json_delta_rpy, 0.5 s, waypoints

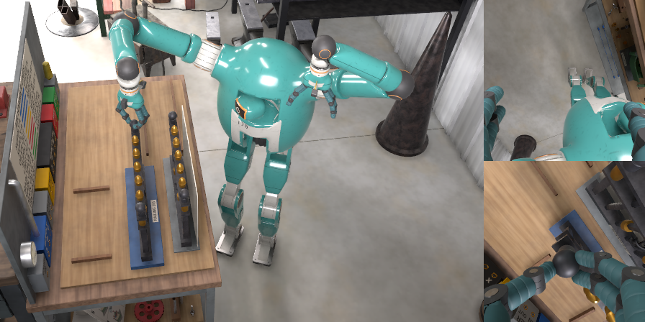R 420 -367 1155, -3 -4 -100, 13 99 -4, 17, tips 0 -17 143, 12 19 145, -12 15 144. L 275 208 1276, 0 0 -100, 0 -100 0, 126, tips 0 75 145, 12 -74 147, -12 -74 147. Base. Camera 1637 293 2446, -66 -15 -73, -28 96 6

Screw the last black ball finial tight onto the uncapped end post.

{"right": {"position": {"x": -2.6, "y": -0.8, "z": -8.1}, "rotation": {"roll": -0.1, "pitch": 0.2, "yaw": -37.7}, "grip": 0.01, "thumb": {"thumb_x": 0.0, "thumb_y": 16.7, "thumb_z": -6.8}, "index": {"index_x": 0.0, "index_y": -14.5, "index_z": -4.4}, "middle": {"middle_x": 0.0, "middle_y": -10.7, "middle_z": -4.0}}, "left": {"position": {"x": 0.6, "y": -0.7, "z": -0.2}}, "base": {"forward": 0.1, "left": 0.1, "turn_left": 0.0}}
